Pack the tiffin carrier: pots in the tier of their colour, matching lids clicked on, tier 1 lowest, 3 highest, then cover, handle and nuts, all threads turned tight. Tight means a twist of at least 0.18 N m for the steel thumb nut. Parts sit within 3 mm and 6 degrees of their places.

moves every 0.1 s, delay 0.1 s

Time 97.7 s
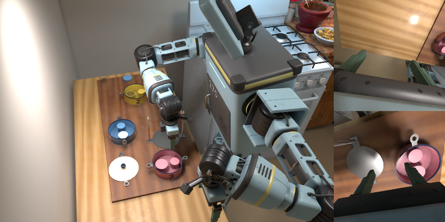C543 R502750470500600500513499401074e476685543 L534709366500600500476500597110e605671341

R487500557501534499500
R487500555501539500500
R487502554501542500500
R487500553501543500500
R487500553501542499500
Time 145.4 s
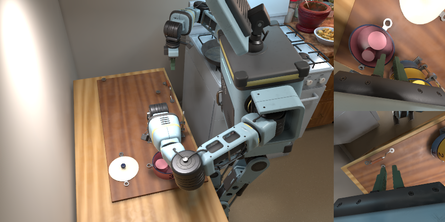C543 R509714567501600499502499400016e553671629 L493749455500600499440501580020e517687383

R509488554501500501500
R507491542
R505494529
R502497514 L500500500
R500499504
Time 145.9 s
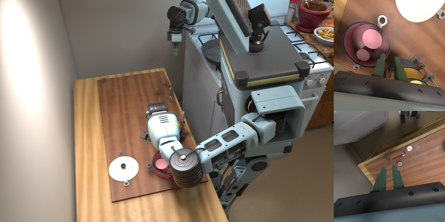C543 R512710587500600500503500400016e572670633 L492749456500600500440500580020e517687384

hold
hold
L499510499500498500500
L499521498
L500527499501499500500
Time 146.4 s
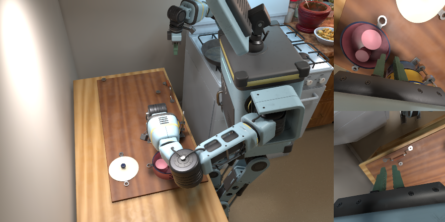C543 R512710587500600500502500400016e572670633 L492754456500600500439500579020e517689384

L499526500
L500521500e501507503
L501514500
L500506500
hold
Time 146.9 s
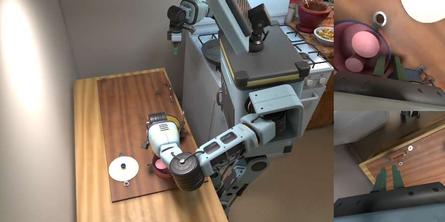C543 R512710587500600500502500400016e572670633 L492764456500600501438499579020e518693384

hold
L500500500500500500479
hold
hold
hold
